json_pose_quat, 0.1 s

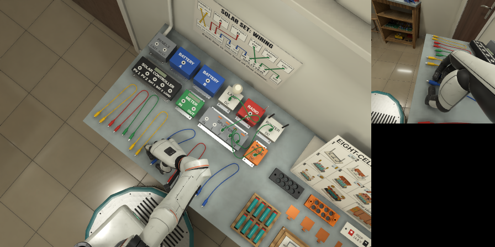R 398 221 0, -37 6 -93, 13 99 1, 9, tips 24 44 154, 25 88 156, 9 62 105, -14 57 94, -31 56 84. Base. Camera 441 90 1404, 12 11 -99, 71 -70 1
{"arm": {"position": [0.398, 0.221, 0.000], "rotation": [0.190, -0.065, -0.979, -0.016], "gripper": 0.009, "thumb": [0.024, 0.044, 0.154], "index": [0.025, 0.088, 0.156], "middle": [0.009, 0.062, 0.105], "ring": [-0.014, 0.057, 0.094], "little": [-0.031, 0.056, 0.084]}, "base": [0.000, 0.000, 0.000]}

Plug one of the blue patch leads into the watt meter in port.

{"arm": {"position": [0.399, 0.220, -0.003], "rotation": [0.191, -0.069, -0.979, -0.011], "gripper": 0.003, "thumb": [0.024, 0.049, 0.154], "index": [0.025, 0.084, 0.157], "ring": [-0.014, 0.057, 0.093], "little": [-0.030, 0.056, 0.083]}}
